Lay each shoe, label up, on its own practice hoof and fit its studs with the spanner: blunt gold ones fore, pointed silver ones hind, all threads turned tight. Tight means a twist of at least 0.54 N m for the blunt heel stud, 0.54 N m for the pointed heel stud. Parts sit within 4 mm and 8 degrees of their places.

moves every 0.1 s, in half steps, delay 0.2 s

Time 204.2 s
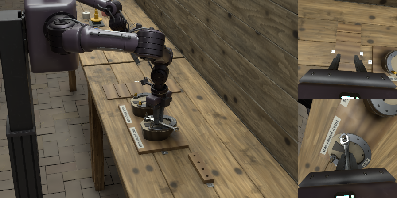C526 R515732664499600500566501575014e503624602 L490713785541591510525499403044e395628805

R517482489500494500500
R510468493500492500500
R502456500500490500500
R497460514500486500500
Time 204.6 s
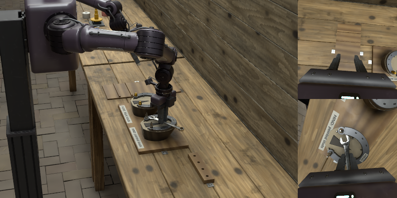C526 R520730663499600500564501577014e503623601 L490713785541591510525499403044e395628805

R494476531500484500500
R490490557500482500500e512492555
R490496577500480500500e514494577
R489498591500480500500
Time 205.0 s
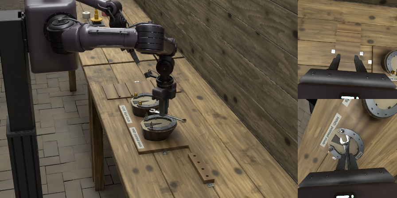C526 R520723666499600500556501583014e503619603 L490712784541591510525499403044e395628805

R489498597502480498500
R487498593502480498500
R488502581500480500500
R488514559500482500500
